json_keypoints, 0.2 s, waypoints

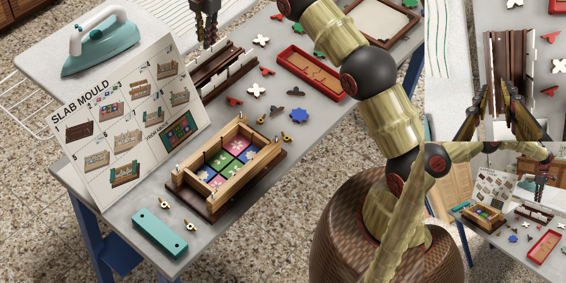R 816 -179 959, -1 1 -100, -100 0 1, 24. Base. Camera -156 816 2207, 43 -45 -78, -73 -69 0
{"arm": {"points": [816.8, -179.9, 1079.3, 837.7, -179.3, 959.1, 793.8, -179.2, 959.5]}, "base": [0.0, 0.0, 0.000]}

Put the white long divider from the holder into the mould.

{"arm": {"points": [821.2, -176.3, 1063.0, 843.8, -175.5, 943.1, 799.3, -176.1, 943.0]}}
